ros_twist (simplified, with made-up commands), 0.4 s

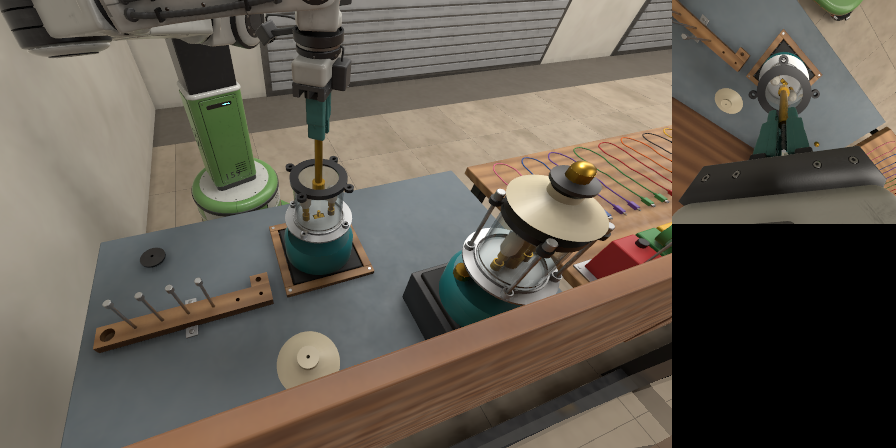R 700 -8 348, 0 0 -100, -64 77 0, 14. Base. Camera 1107 -257 637, -54 39 -75, 55 83 4

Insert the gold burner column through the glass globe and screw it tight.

twist: {linear: {x: 0.001, y: -0.003, z: -0.108}, angular: {x: 0.00, y: 0.00, z: 0.00}}
gripper: {position: 0.000}
cmd_vel: {linear: {x: 0.000, y: 0.000}, angular: {z: 0.000}}
